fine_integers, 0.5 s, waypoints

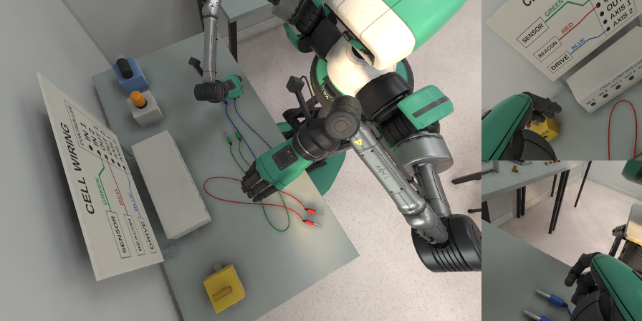R 386 -240 69, 4 -37 -93, -99 -12 0, 34, tips 16 12 114, 16 78 110, 7 43 75, -10 40 66, -21 39 60. L 462 156 296, 0 0 -100, -100 0 0, 96, tips 15 12 123, 21 -106 124, 4 -106 125, -13 -107 122, -28 -104 102. Base. Camera 583 254 814, -15 -28 -95, -88 47 0
38583,-24020,6867,21414,-18987,4066,3391,1574,1190,11408,1603,7820,10956,663,4342,7483,-1008,3982,6621,-2114,3892,5991,46188,15566,29624,22218,-22205,-7,9600,1509,1201,12308,2107,-10567,12423,400,-10621,12530,-1252,-10690,12154,-2812,-10438,10221,0,0,0

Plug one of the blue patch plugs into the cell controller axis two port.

38048,-23922,3309,21481,-19014,4094,1027,1733,2927,10592,1798,6397,10768,665,4341,7474,-1072,4004,6667,-2082,3902,5985,46174,15567,29640,22214,-22207,0,9600,1509,1201,12308,2107,-10567,12423,400,-10621,12530,-1252,-10690,12154,-2812,-10438,10221,-18,-1,0
